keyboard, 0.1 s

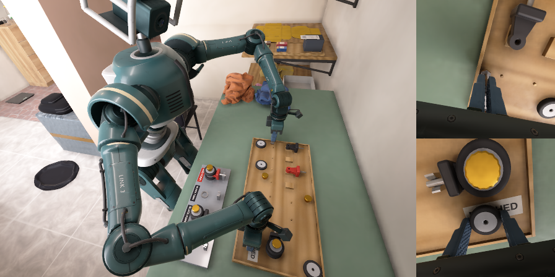R 88 681 244, 0 100 0, -27 0 -96, 48. L 260 657 681, -1 100 0, -24 0 -97, 5. Base. Camera 703, -5 68 73, 100 7 0

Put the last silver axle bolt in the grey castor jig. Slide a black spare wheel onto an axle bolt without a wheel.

R> x13 L> r2 s1 x5
